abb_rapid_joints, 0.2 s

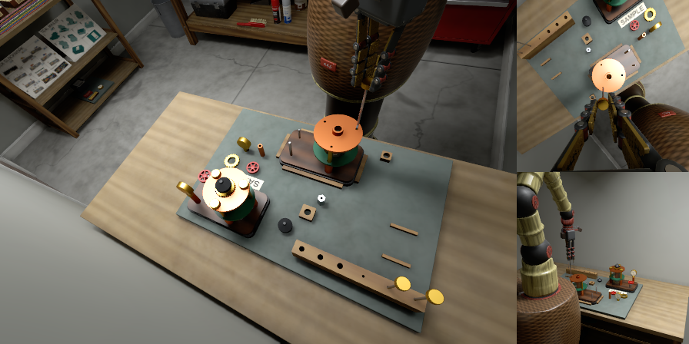R joints -34 -16 52 101 0 42 -136, 378 234 314, 0 0 -100, -19 -98 0, 22. Torso joints 409. Base. Camera 753 421 668, -22 -47 -85, -72 67 -19
MoveAbsJ [-33.7,-16.0,52.4,101.1,0.4,42.2,-135.8], vmax, fine, tool0;
g_MoveTo 21.7;
Set_torso [408.6];
Set_base [0.0,0.0,0.0];

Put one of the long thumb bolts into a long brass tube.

MoveAbsJ [-33.7,-15.7,52.6,101.0,0.4,41.9,-135.8], vmax, fine, tool0;
g_MoveTo 14.2;
